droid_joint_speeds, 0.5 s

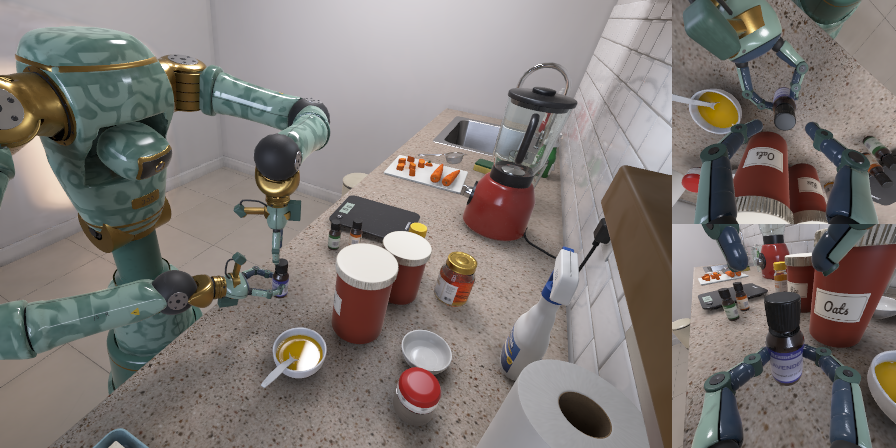R joints 32 42 -65 111 30 -10 104, 376 18 78, 51 83 -23, 85 -53 0, 20, tips 0 -14 94, 0 17 96. L joints 83 24 -83 100 -98 95 -164, 377 20 143, 0 0 -100, -51 86 0, 33, tips 0 22 97, 0 -22 97. Torso joints 482. Camera 664 -379 520, -35 76 -54, 88 47 9

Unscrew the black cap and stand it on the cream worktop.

[0.00, 0.00, 0.00, 0.00, 0.00, 0.00, 0.00, 0.94, 0.000, 0.000, 0.000, 0.000, 0.000, 0.000, -0.10, 0.02, -0.07, -0.05, -0.10, -0.10, -0.03, 0.59, 0.000, 0.000, 0.000, 0.000, 0.000, 0.000, 0.000]
